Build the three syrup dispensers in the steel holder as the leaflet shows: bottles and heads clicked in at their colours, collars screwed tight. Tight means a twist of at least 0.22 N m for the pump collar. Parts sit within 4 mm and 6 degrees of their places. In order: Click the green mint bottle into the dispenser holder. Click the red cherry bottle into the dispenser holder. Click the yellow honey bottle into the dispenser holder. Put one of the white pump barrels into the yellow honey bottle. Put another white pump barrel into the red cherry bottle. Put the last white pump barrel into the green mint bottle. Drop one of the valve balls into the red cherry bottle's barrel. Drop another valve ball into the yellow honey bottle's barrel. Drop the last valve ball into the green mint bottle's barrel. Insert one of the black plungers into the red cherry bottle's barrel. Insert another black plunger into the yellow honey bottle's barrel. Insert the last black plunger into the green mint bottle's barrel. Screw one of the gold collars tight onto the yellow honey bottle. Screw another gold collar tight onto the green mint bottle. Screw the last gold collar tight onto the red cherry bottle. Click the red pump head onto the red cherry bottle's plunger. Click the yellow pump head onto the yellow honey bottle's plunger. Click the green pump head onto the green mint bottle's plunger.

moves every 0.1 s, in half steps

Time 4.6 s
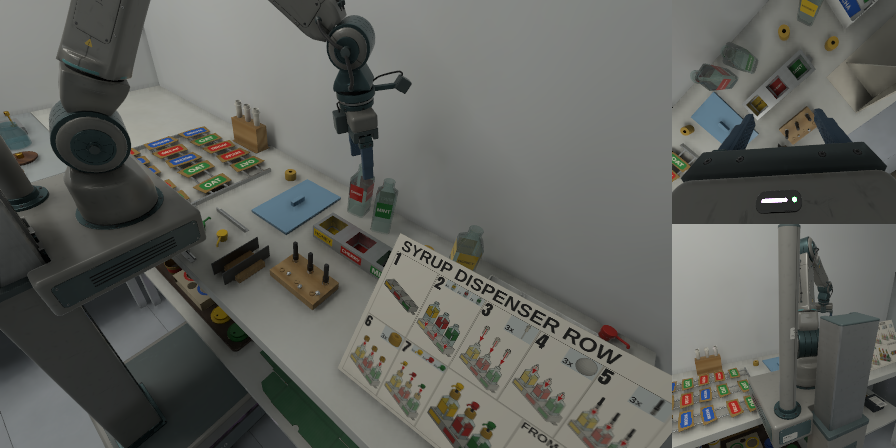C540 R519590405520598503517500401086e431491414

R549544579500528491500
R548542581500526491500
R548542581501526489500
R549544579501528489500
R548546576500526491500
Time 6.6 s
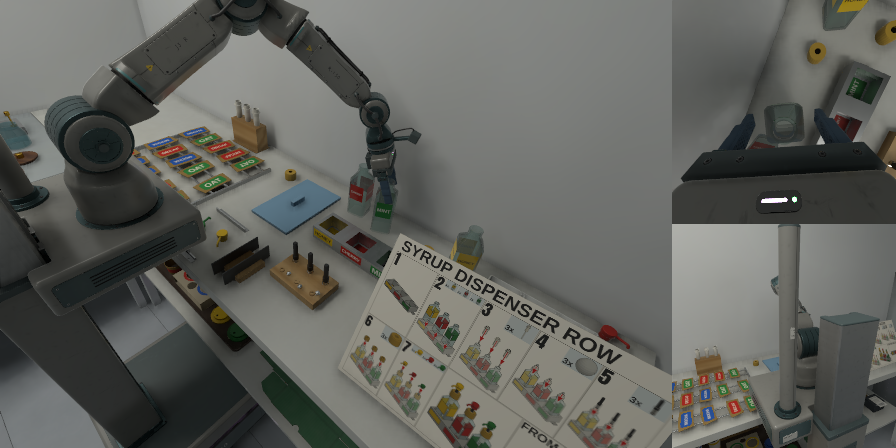C540 R546632438533594491473500404086e454527446

R501544498
R500530500
R499518502
R500510500
hold
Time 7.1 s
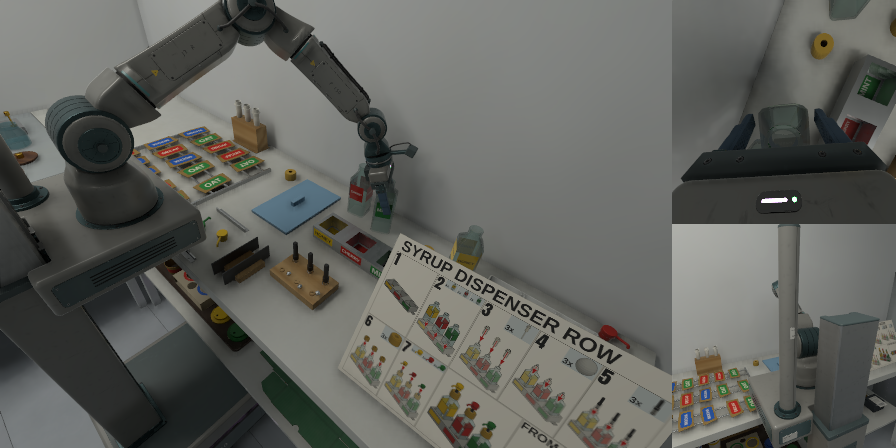C540 R546640438534594491474500404086e457531447

hold
R500500500500500500460
R498500499500500500460
R500500500500500500460
R500498500500500500490
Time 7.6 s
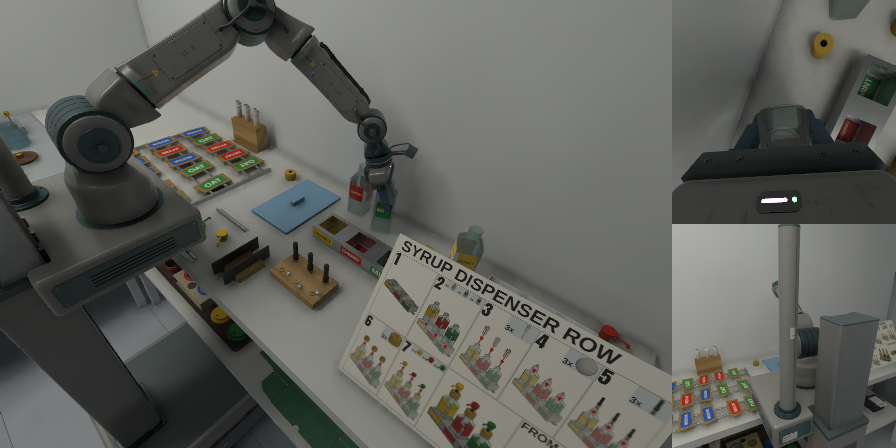C540 R546640438534594491474500404057e457531446

R500498500500500500490
R500498500500500500490
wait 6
R498498499
hold
hold
hold
R501478498500502500500e490494506
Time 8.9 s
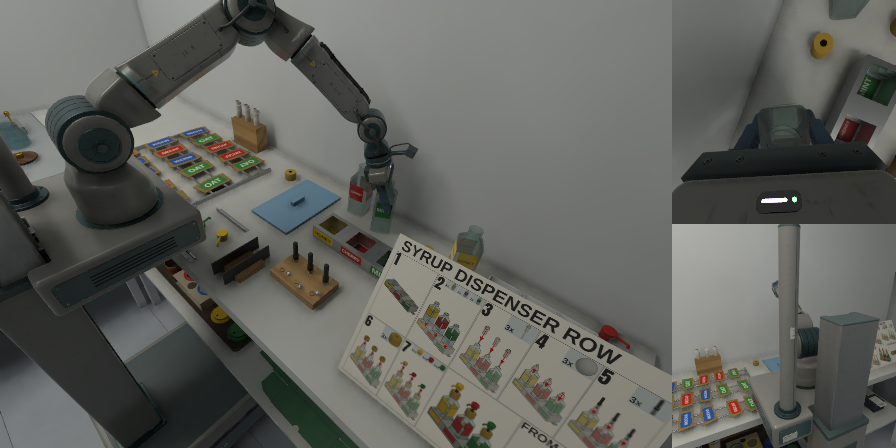C540 R546640438534594491474500404058e457531446

R499456493500506500500
R499438475500512500500
R500432453500518500500
R500440431500522500500
R498454417500524500500
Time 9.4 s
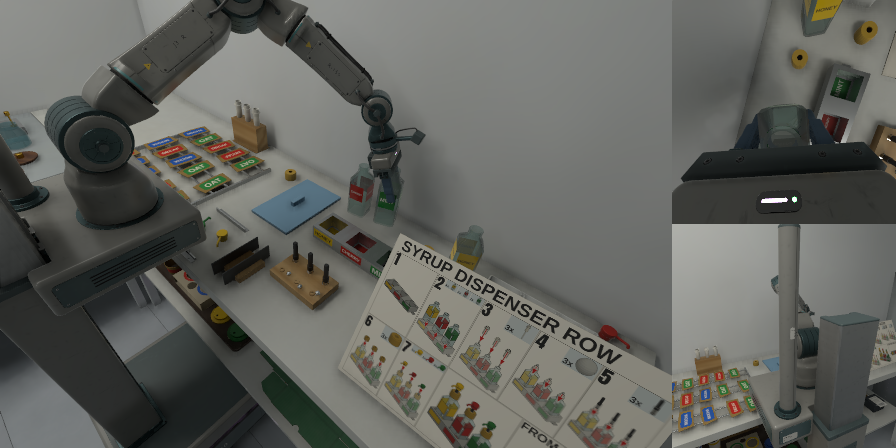C540 R546625429532594487462500408058e453524445

R498468408500524500500
R499476404500524500500
R500482402500526500500
R501486405500524500500
R499496415500522500500
